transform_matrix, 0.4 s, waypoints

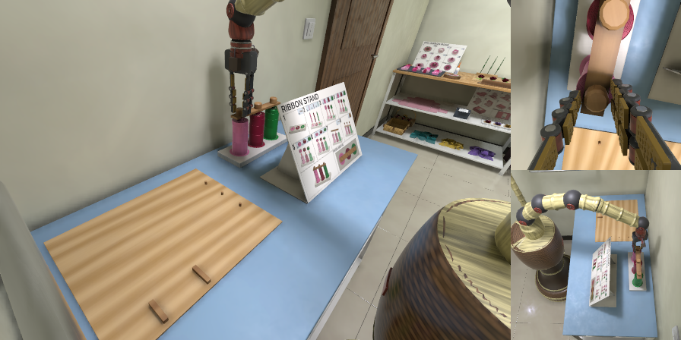R 775 -232 976, 0 0 -100, -99 -12 0, 38. Base. Camera 288 416 1262, 44 -70 -55, -83 -56 5
matrix: 0.118 -0.993 -0.001 0.775 -0.993 -0.118 0.001 -0.232 -0.001 0.001 -1.000 0.976; gripper: 0.038
base: 0.000 0.000 0.000

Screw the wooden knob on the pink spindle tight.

matrix: 0.835 -0.550 -0.004 0.775 -0.550 -0.835 0.000 -0.232 -0.003 0.002 -1.000 0.976; gripper: 0.021
